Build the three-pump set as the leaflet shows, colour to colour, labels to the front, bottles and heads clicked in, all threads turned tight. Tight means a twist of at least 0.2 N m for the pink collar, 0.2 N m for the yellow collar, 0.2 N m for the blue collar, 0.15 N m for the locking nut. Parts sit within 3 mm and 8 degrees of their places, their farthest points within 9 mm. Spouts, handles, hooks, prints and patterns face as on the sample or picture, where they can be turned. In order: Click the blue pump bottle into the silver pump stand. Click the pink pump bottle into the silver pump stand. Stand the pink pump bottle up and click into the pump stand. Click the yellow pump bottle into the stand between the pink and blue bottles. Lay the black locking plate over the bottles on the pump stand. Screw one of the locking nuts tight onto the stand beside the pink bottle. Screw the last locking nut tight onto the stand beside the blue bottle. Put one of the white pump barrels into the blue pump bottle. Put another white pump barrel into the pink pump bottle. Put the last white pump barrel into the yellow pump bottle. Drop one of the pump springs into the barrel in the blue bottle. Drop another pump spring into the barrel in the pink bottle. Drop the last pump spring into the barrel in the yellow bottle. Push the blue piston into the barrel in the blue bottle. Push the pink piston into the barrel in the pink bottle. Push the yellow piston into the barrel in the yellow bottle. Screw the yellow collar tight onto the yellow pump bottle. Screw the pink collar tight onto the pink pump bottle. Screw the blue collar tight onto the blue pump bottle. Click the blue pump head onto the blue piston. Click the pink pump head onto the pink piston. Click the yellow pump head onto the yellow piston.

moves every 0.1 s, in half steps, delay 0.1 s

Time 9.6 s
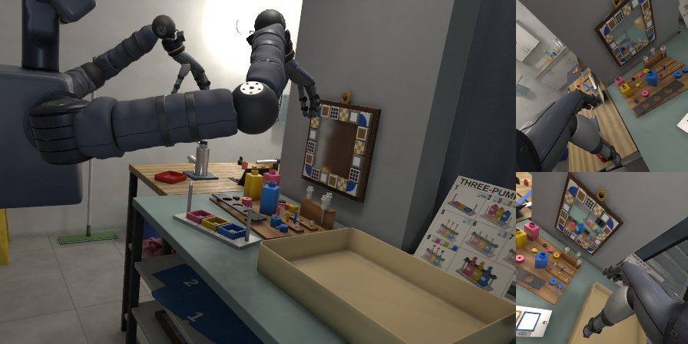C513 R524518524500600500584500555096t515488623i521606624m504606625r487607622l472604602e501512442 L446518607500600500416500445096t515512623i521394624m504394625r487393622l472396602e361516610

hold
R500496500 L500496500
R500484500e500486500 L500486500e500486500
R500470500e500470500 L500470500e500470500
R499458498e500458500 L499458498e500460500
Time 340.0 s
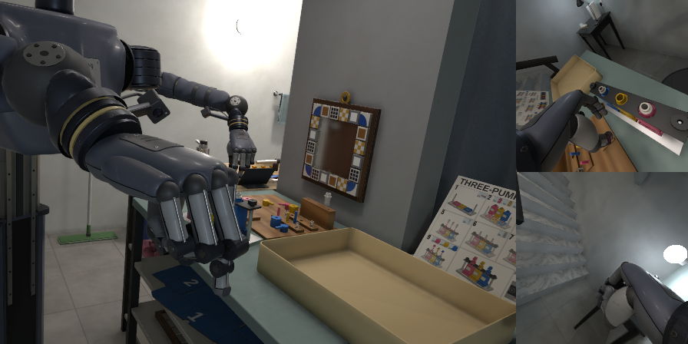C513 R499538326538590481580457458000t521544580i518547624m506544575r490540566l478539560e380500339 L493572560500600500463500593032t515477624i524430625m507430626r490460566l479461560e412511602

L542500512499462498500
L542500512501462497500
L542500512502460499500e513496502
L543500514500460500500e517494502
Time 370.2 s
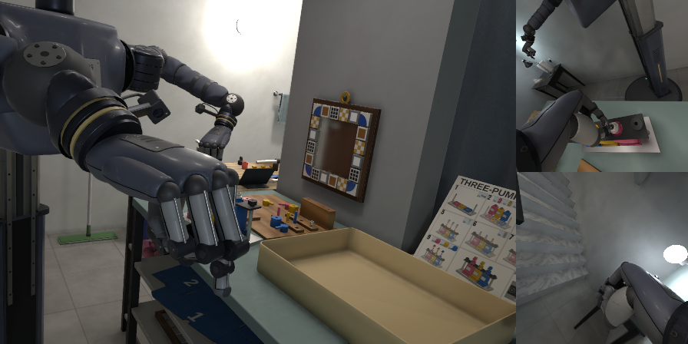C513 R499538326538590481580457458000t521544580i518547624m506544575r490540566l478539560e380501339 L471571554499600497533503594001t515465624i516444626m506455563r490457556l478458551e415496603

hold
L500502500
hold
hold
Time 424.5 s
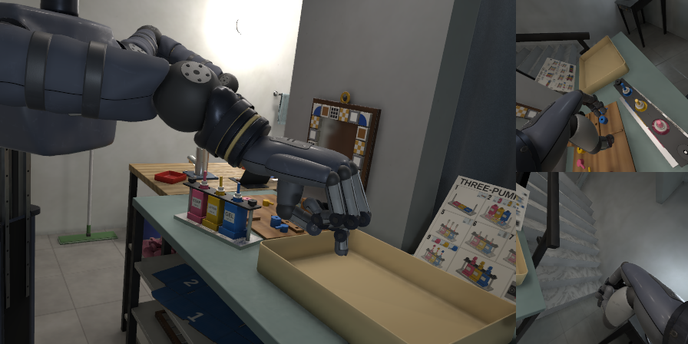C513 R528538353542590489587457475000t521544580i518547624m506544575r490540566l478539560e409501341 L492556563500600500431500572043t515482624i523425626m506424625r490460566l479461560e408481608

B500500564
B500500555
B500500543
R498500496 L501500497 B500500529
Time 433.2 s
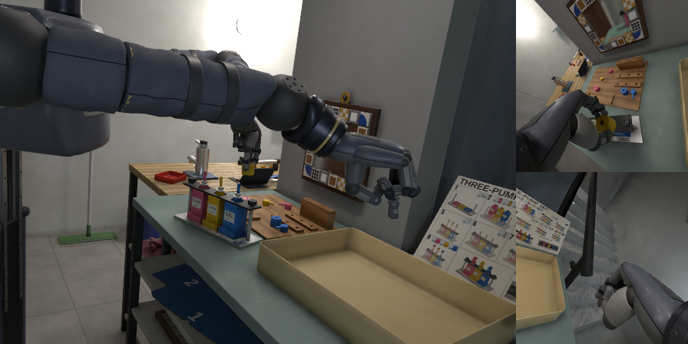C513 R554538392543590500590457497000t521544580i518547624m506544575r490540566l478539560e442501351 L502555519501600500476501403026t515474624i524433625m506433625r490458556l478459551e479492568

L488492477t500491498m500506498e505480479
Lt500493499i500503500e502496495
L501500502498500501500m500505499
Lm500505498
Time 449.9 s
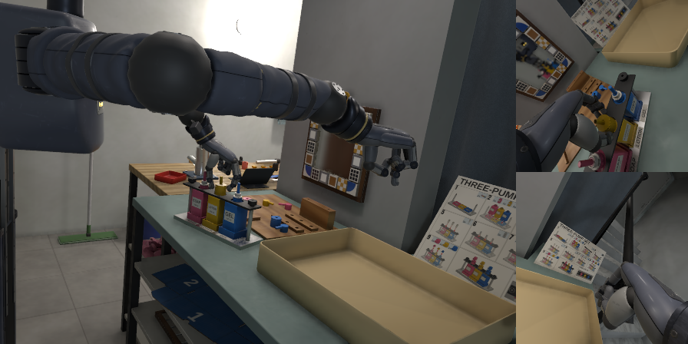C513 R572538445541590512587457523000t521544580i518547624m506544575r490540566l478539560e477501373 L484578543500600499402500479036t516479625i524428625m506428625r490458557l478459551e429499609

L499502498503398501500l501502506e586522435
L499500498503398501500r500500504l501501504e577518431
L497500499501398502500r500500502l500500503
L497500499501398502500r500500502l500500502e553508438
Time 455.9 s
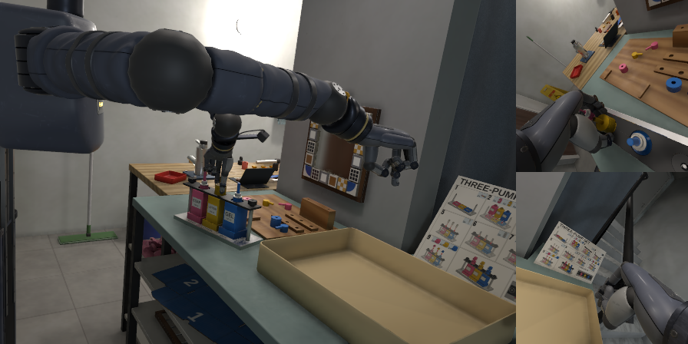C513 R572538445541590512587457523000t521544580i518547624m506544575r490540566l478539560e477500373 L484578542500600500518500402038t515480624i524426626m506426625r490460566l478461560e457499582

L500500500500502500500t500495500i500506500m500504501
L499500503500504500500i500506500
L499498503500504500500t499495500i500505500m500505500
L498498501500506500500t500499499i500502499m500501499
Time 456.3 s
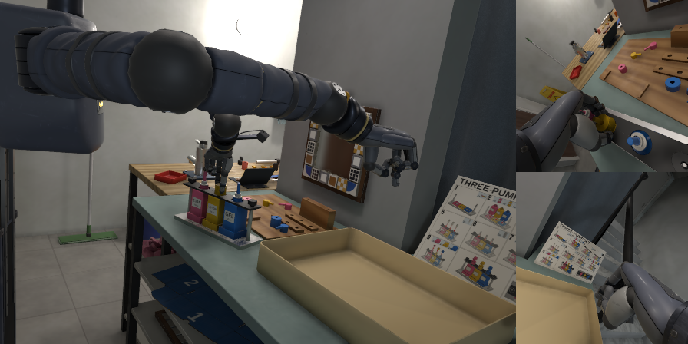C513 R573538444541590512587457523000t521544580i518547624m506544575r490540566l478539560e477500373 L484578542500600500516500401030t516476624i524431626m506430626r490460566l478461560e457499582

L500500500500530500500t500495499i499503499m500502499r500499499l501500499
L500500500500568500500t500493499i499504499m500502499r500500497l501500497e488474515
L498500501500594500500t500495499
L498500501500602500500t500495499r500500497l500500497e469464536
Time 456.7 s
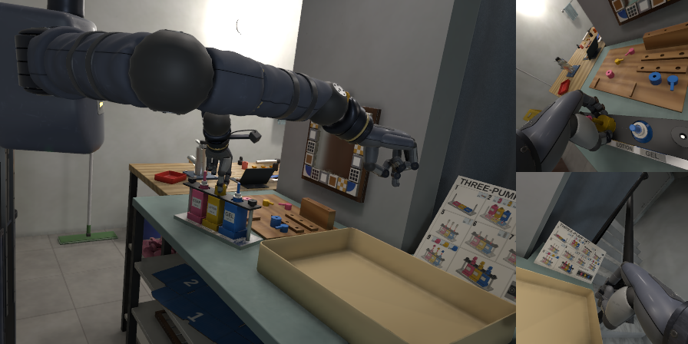C513 R573539444541590512587457523000t521544580i518547624m506544575r490540566l478539560e477500373 L484578542500600500482500402027t516474624i523433625m506431625r490460564l479461558e456496583

L498500501500602500500t500493498i500504499m500502499r500500497
L498500501500600500500t499491498m500503499r500500497l501500498
L500500500498600501500t499490498i500505499m500504499r500500497l501499498e430500573
L500500500497602499500t499489498i499506499r500500497l500499498e409526586
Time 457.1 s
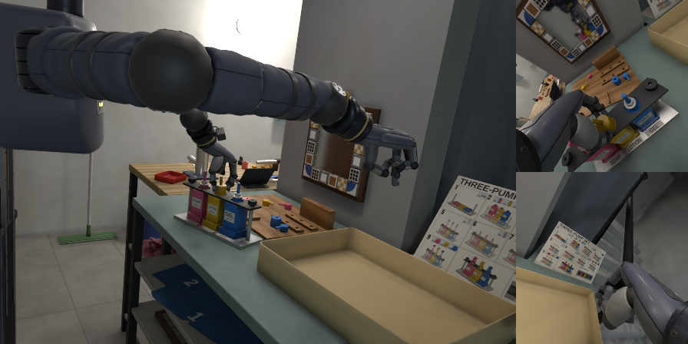C513 R573538444541590512587457523000t521544580i518547624m506544575r490540566l478539560e477500373 L484578542499600500419500441026t516474624i524433625m506432625r490460561l479461555e447490593

L498500501497600499500t500488497m500504499l500500498e400536584
L499500503499598498500t501486496i499507498m500506498r500499498l500500498e405532565
L501500502500596500500i499508498m500507498l500499498
L500500500500598500500t500487497r499499499
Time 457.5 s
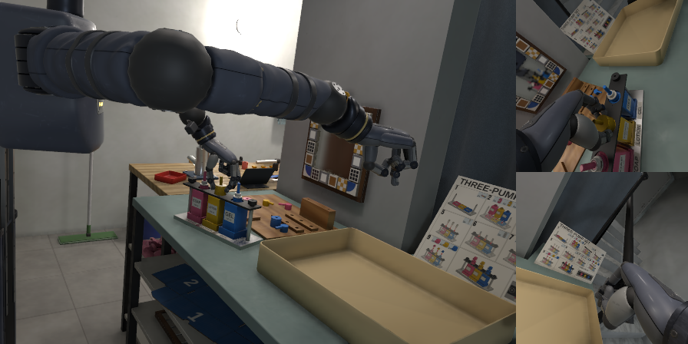C513 R572538445541590512587457523000t521544580i518547624m506544575r490540566l478539560e477500373 L484578542499600500401499512025t516473624i524433625m506432625r491460558l479460552e428495609

L503500501497578499500r499499499e492444493
L503498501497540499500
hold
Lr500499499l500499499
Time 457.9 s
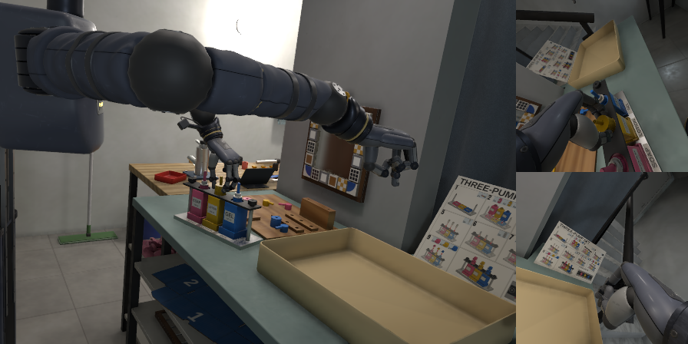C513 R572538444541590512587457523000t521544580i518547624m506544575r490540566l478539560e477500373 L484578542500600500416500555025t516474624i523434625m506433625r490459557l478459551e423487610

hold
Lt499488497i500506499m500505499r500498499
Lm500504499
L503498501
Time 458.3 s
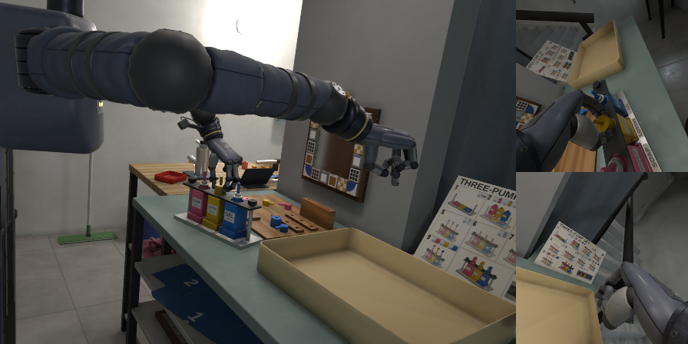C513 R572538445541590512587457523000t521544580i518547624m506544575r490540566l478539560e477500373 L484578542500600500416500554025t516474624i524434626m506433625r490457556l478458551e424486610

Lt499490498i499505499
Lt499491498i499504499m500503499
Lt499492498
Lt499493498i499503499m500502499r500500501l500501501
Lt499495499i499502499m500501499
L503500501500498500500t500498500i500501500m500501500l501500500
L501500502500492500500t500501500i500499500m500499500r500500499l500499499e491520509
L500500500500460500500t500501500i500498500m500498500e486558516
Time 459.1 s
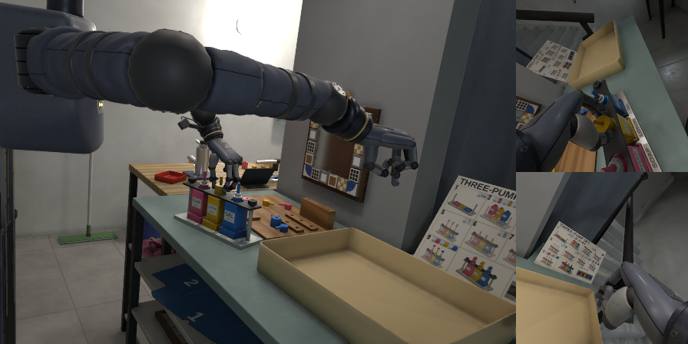C513 R572538445541590512587457523000t521544580i518547624m506544575r490540566l478539560e477500373 L484578542500600500416500554027t516476625i524434626m506433625r490457557l478459551e424486610

L500500500500424500500t500502500i500496500m500496500
L501500502502404499500t500503500i500496500m500495500
L502498499502398499500t500504500i500493500m500496500r500501502l501502502e561540470
L501500497500396500500i500495500r500502506l501502506
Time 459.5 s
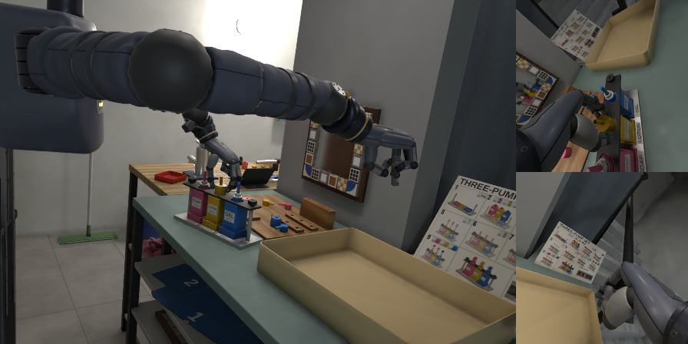C513 R572538445541590512587457523000t521544580i518547624m506544575r490540566l478539560e477500373 L484578543499600500400499509033t516478625i524430626m506429625r490457556l478458550e424499611

L501500497500398500500t500501500r500502504l501503505e583526443
Re500508500 L499502498503398501500r500503504l501501505e586516435
L498500501503398501500i500501500r500502503l501501504e578516430
L497500499503396501500r500501503l500500503
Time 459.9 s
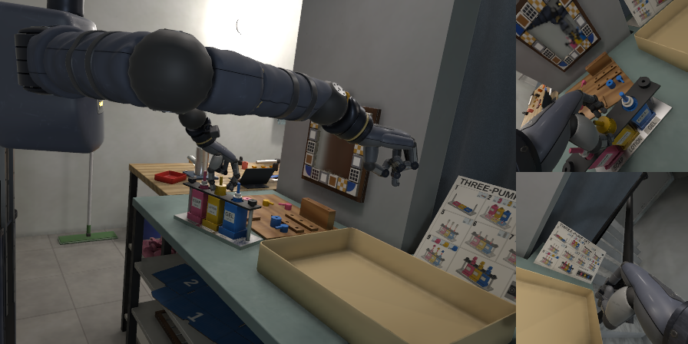C513 R573538444541590512587457523000t521544580i518547624m506544575r490540566l478539560e477501373 L484578542500600499416500445039t516481625i524425626m506427625r490459561l478461555e441504600

L499500498501396502500t499500500r500500502l500500502e557506436
L499502498501398502500r500500502e556462435
L500498500501402502500e545438436
L499498498501432502500r500499501e529450456
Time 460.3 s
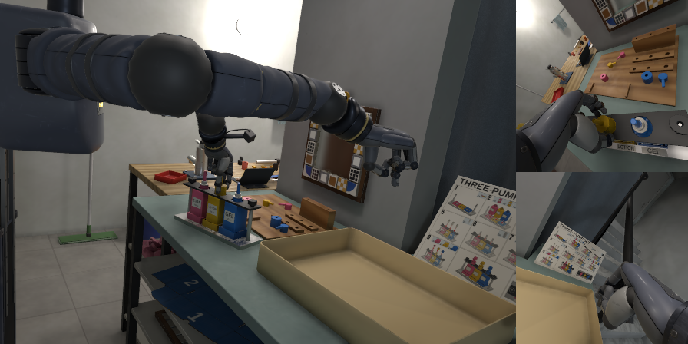C513 R572538445541590512587457523000t521544580i518547624m506544575r490540566l478539560e477501373 L484578543501600499488500401039t515480625i524426626m506427625r490461564l479461559e453504587

L499498498501472502500r500499501
hold
hold
L499500503500500500500
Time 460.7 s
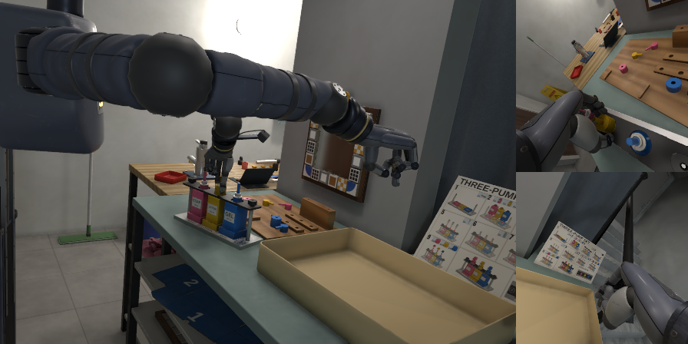C513 R573538444541590512587457523000t521544580i518547624m506544575r490540566l478539560e477501373 L484578542500600500518500402039t515480625i524426626m506427625r490460566l479461559e457498581

hold
Lt500494500i500506500m500504501
L498500501500504500500
L498500501500506500500t500494500i500506500m500505500
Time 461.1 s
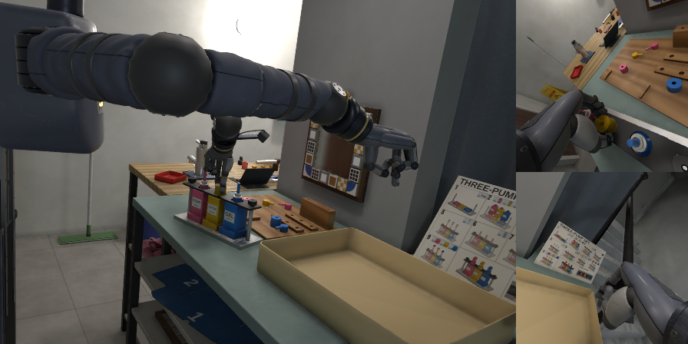C513 R573538444541590512587457523000t521544580i518547624m506544575r490540566l478539560e477501373 L484578542500600500518500402036t515479625i524428626m506428625r490460566l479461559e457498581

L498500501500506500500t500498499m500502499
L500500500500520500500t501493499i499503499m500503499r500500499l500500499
L500502500500556500500t501488497i499506498m500504498r500500497l501500497
L498502501500588500500t501486496i499507498m500505498e479470529
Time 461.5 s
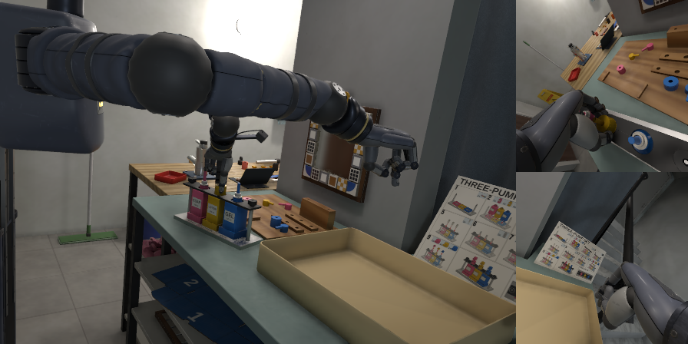C513 R573538445541590512587457523000t521544580i518547624m506544575r490540566l478539560e477501373 L484578543500600500510500400028t515475624i524433626m506432625r490460566l479461559e457498582

L499500503500600500500r500500497l501499497
L499500503500600500500t500486496i499508498m500506498r500500497e463468542
L501500502498600501500t499486497m500505499r500500497l500500498
L500500500498602501500r500500497l500500498e433496571
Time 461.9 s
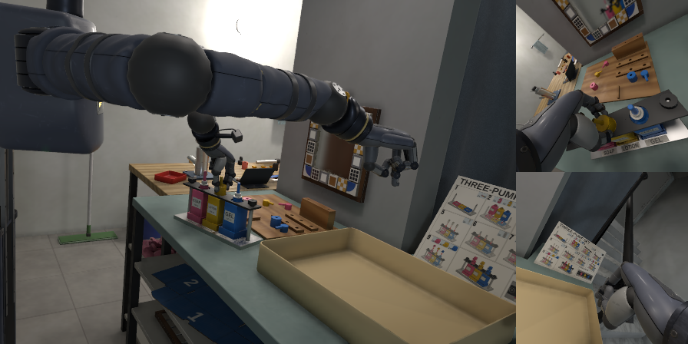C513 R572538444541590512587457523000t521544580i518547624m506544575r490540566l478539560e477501373 L484578542500600500451500413026t516474624i524433625m506433624r490460562l479460556e451491589

L498500501499602498500e414520586
L499500503499600498500i499507498r500499497l500499498e402530585
L499500503497598499500e398534573
L501500502498598501500
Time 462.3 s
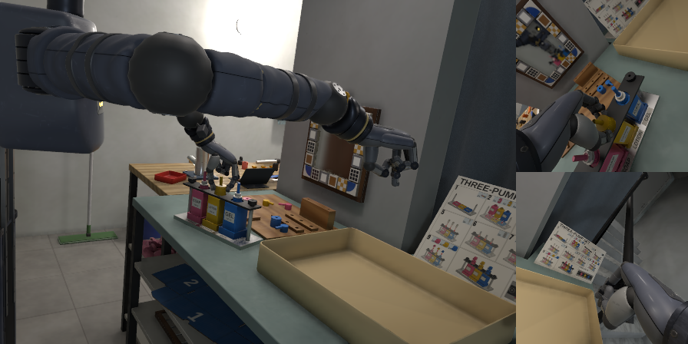C513 R572538445541590512587457523000t521544580i518547624m506544575r490540566l478539560e477501373 L484578542499600500402500479025t515474624i524434625m506433625r491460559l479460553e434493605

L501502502498598501500t498487497r499499499l500499498
L500502500497588499500e482444500
L502500499497552499500t493489497r499499499
L501500497499520498500t489490497m501503499r500498499
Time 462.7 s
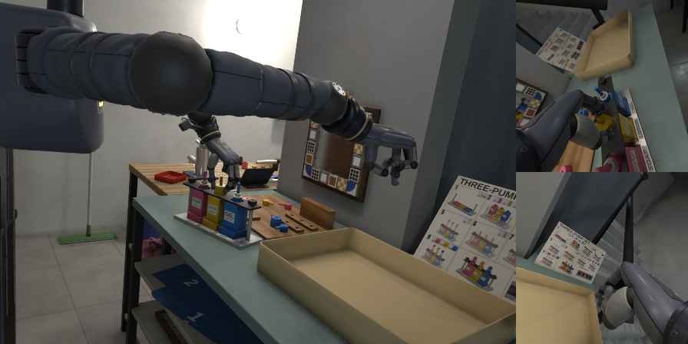C513 R572538445541590512587457523000t521544580i518547624m506544575r490540566l478539560e477501373 L484578543499600500412499547024t522472624i523432625m505435624r490459557l478459551e423489611

Lt488490497m501501499
Lt488490497i500507499m501500500
Lt493494498i500505499
L498500496500498500500t498498500i500502500m500501500e497508504
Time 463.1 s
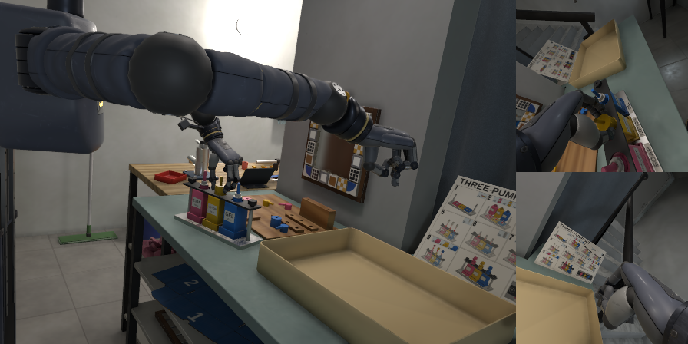C513 R572538445541590512587457523000t521544580i518547624m506544575r490540566l478539560e477501373 L484578543500600500416500554024t523473624i523432625m505435624r490457556l478458551e423487610

L498500496501488502500t500501500i500499500m500499500r500501500e495522507
L498502496501456502500t499502500i500498500m500498500
L498502496500420500500t499503500i500497500m500496500
L499498498499402498500t499504500i500496500m500495500l500500501
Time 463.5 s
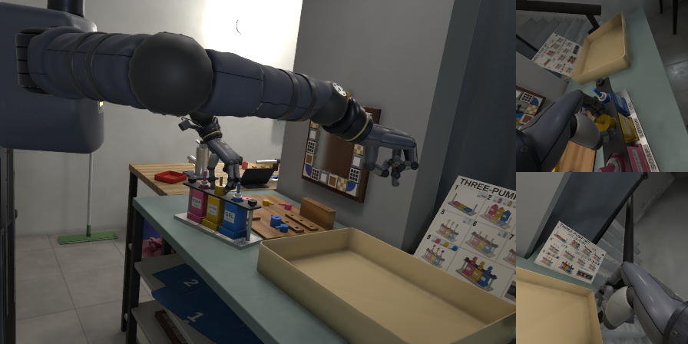C513 R573538445541590512587457523000t521544580i518547624m506544575r490540566l478539560e477501373 L484578543499600501409499541027t523475624i523431626m505434624r490458556l478458551e422492612

L502498499499396498500t496505500i500496499m501493500r500501502l500501503
L504500500502394499500t495504500i500497500m501494501r500502506e581532453
L503500501502394499500t495502500m501497501r500501505l501502506
L503498501502396499500t496501500l500501504e583516434
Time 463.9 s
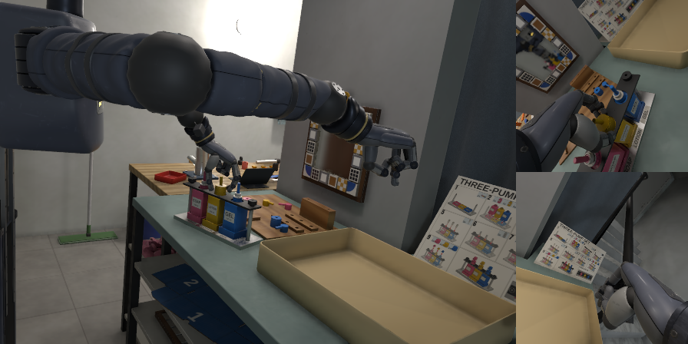C513 R572538445541590512587457523000t521544580i518547624m506544575r490540566l478539560e477501373 L484579543499600499405499468038t519480624i523427625m506426625r490459559l478459553e433503606

L500498500502396499500r500500502l500500503
L500496500502394499500r500500502l500500502e561526436
L500500500503394501500r500500502l501501502e556496439
L502498499503396501500r500500502l501500501e556458435
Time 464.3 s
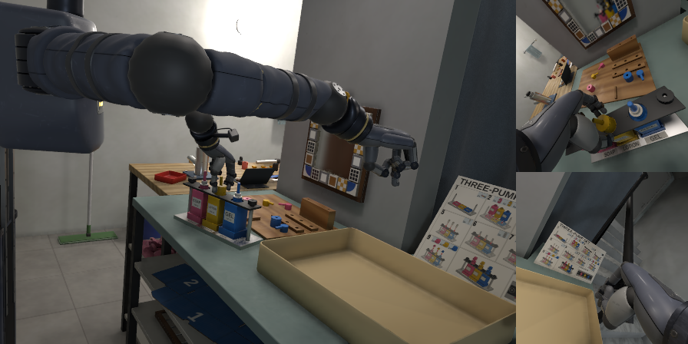C513 R572538444541590512587457523000t521544580i518547624m506544575r490540566l478539560e477501373 L484579543500600499454499411039t516480624i523426626m506426625r490459563l478460558e448508593

Re501500502 L502496499503404501500r500500502l501500501e544440441
L500496500502438499500r500500502l500500501e523460466
hold
hold
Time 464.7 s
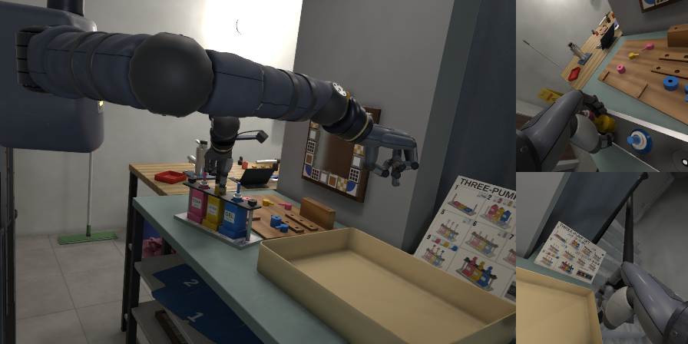C513 R573538444541590512587457523000t521544580i518547624m506544575r490540566l478539560e477501373 L484578542500600500517500401040t515480624i523426626m506426625r490459565l479461559e457499582

hold
hold
hold
hold
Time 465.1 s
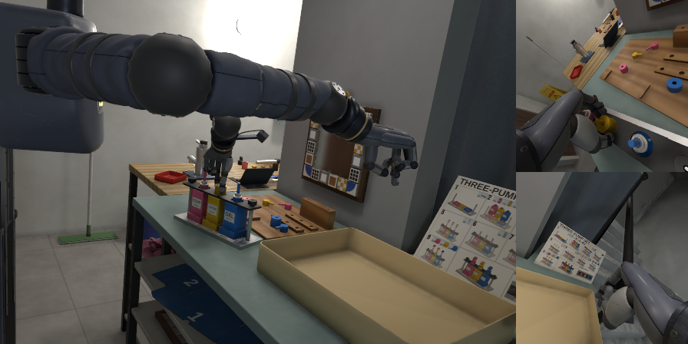C513 R572538445541590512587457523000t521544580i518547624m506544575r490540566l478539560e477501373 L484578543500600500518500402040t515480624i523426626m506426625r490460566l479461560e457499582

L499502498
hold
hold
hold
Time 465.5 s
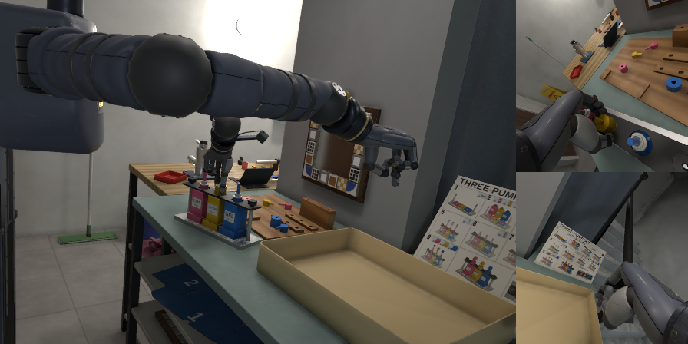C513 R572538445541590512587457523000t521544580i518547624m506544575r490540566l478539560e477501373 L484578542500600500518500402040t515480624i523426626m506426625r490459566l479461560e457499582

L500498500t500496500i500505500m500504500
L500498500500504500500t500495500i500506500m500505500
L501498502500506500500i500506500m500505500
L499498503500506500500t499496500i500506500m500505500
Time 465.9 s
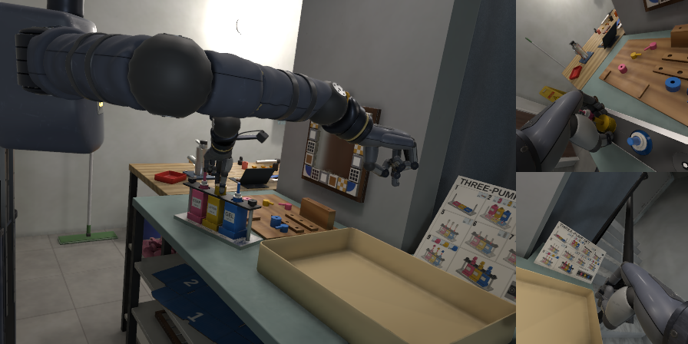C513 R573538444541590512587457523000t521544580i518547624m506544575r490540566l478539560e477501373 L484578542500600500516500401031t516477624i523431626m506430625r490459566l479461560e457499582

L498500501500504500500t499496500m500505500
L499500498500504500500t500496499i500503499m500502499
L499506498500506500500t501485496i499507497m500506497r500500498l500500498
L500512500500506500500t502476492i498512496m500511495r500500497l501500497
